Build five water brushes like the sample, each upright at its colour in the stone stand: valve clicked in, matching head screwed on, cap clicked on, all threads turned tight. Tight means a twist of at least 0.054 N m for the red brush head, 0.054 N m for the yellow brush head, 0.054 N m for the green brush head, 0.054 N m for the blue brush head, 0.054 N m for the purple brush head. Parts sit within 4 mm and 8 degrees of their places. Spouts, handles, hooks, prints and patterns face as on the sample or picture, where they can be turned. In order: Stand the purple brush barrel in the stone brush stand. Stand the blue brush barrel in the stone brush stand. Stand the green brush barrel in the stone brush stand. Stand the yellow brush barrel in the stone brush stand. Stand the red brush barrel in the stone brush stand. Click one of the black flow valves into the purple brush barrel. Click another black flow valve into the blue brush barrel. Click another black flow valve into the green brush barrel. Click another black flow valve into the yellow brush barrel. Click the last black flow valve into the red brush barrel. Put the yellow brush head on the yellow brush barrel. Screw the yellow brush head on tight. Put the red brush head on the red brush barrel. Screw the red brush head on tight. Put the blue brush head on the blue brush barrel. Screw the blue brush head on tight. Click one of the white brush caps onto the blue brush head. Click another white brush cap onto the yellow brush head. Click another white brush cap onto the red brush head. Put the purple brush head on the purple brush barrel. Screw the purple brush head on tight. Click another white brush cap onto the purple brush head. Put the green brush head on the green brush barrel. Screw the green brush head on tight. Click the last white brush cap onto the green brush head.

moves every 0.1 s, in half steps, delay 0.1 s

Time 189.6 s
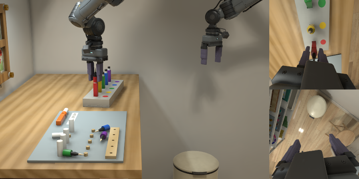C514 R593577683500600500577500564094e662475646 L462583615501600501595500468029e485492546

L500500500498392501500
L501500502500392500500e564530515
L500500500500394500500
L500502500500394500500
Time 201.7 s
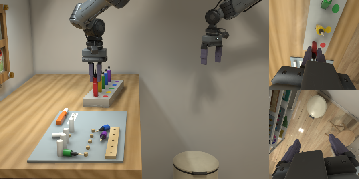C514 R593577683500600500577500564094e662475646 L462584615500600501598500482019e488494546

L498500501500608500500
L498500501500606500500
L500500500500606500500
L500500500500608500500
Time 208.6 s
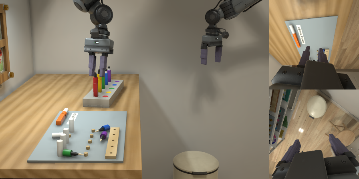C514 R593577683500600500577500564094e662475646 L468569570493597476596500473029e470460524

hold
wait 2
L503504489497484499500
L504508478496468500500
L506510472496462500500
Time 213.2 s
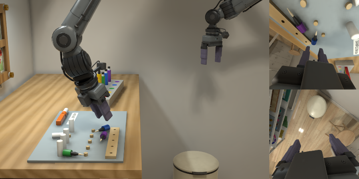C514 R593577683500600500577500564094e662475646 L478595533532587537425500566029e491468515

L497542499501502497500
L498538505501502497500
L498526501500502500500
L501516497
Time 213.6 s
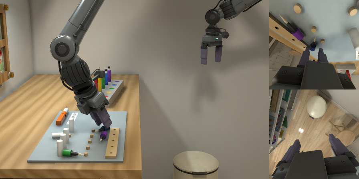C514 R593577683500600500577500564094e662475646 L478602533534586538426500567029e489475522

L500510500
L500506500
L500502500
hold
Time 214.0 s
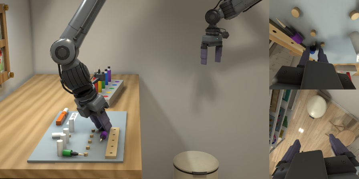C514 R593577683500600500577500564094e662475646 L478604533534586537426500567029e488478525

L500500500500500500484
hold
hold
hold
hold
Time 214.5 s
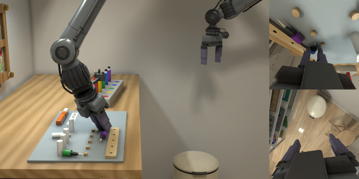C514 R593577683500600500577500564094e662475646 L478604533534586537426500567025e488478525

hold
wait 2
L500484500
L501470502498500501500
L501464511492504506500e533454447
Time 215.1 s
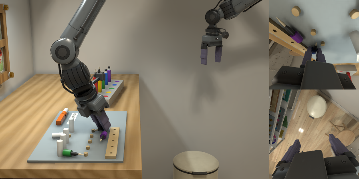C514 R593577683500600500577500564094e662475646 L478603533534586537426500567019e488477523

L497464524485506514500e545450443
L493464548480508522500
L491460574477510525500
L492462594477510525500
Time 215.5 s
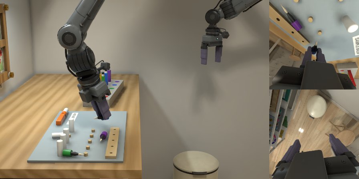C514 R593577683500600500577500564094e662475646 L477595538526593526429501570019e496466512

L494466602477510525500
L495468604479510524500
L495470604481508523500
L494474602481508523500
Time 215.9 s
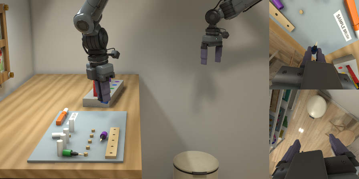C514 R593577683500600500577500564094e662475646 L476587560509599508434500575019e498464510

L494476602482508523500
L493476605482510523500e535584554
L493478605481510523500e557596567
L496480606482508523500e536582571
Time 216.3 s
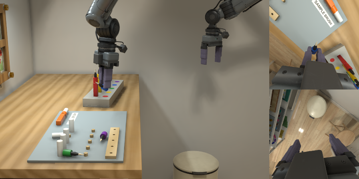C514 R593577683500600500577500564094e662475646 L474581583491599494439500579019e502478519

L493480605482508523500
L490478604483508524500
L492480603483508524500
L495482604483508524500
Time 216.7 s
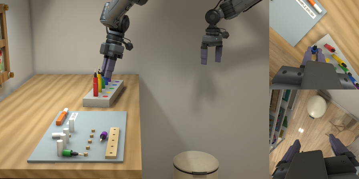C514 R593577683500600500577500564094e662475646 L473577603476596483444500583019e501493535

L494484607486508525500
L493486609484508526500
L493486609484510526500
L496488610484510526500e466506636
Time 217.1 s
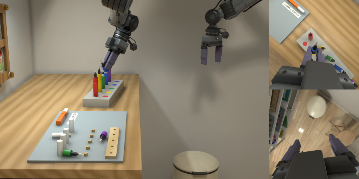C514 R593577683500600500577500564094e662475646 L471573630454585473449500586019e488500560

L495490608485510528500
L493496605484510531500
L494502598485510532500
L496510576487510531500
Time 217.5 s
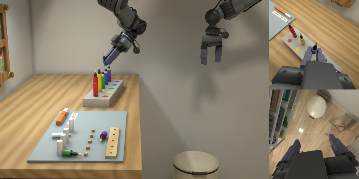C514 R593577683500600500577500564094e662475646 L470571653435569467456501590019e483500592

L496518549487510527500
L497524524491506518500
L497526508
L497520499
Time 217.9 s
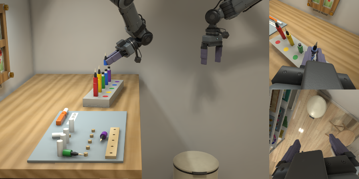C514 R593577683500600500577500564094e662475646 L469573666421551466461501592019e489496614

L499508498
hold
hold
hold
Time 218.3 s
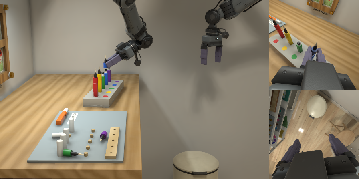C514 R593577683500600500577500564094e662475646 L469577666421551466461501592019e490496615

L502504499500502500500
L504508498501502502500
L504510498
L502510499
L500510500
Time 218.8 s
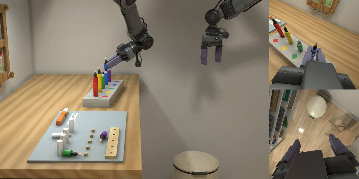C514 R593577683500600500577500564094e662475646 L469578666420550467462500593019e491496616

L501512502
L501512502
L500510500
L499510498
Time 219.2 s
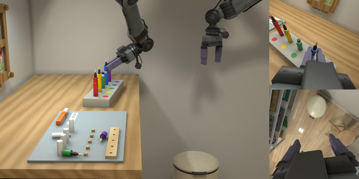C514 R593577683500600500577500564094e662475646 L469581666420550467462500593019e493496618

L500512500
L500500500
hold
hold
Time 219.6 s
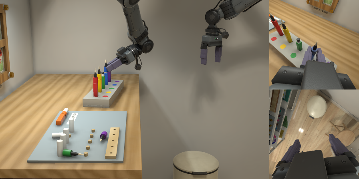C514 R593577683500600500577500564094e662475646 L469581666420549467462500593019e494496618

hold
hold
hold
L502500499500500500511
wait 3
